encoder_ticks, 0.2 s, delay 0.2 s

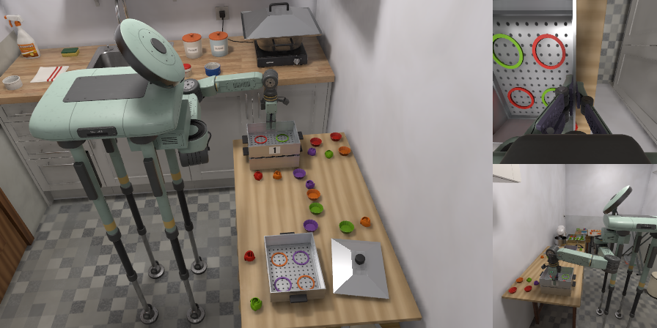R joints -100 98 81 105 79 96 -8, 559 344 241, 0 -3 -100, -2 100 -3, 3. Torso joints 600. Base. Camera 429 -1138 1311, 0 75 -66, 100 -4 -4
912,3158,2972,3244,2943,3142,1962,3,600,0,0,2048

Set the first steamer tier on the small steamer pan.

911,3147,2983,3246,2950,3133,1963,0,600,0,0,2048
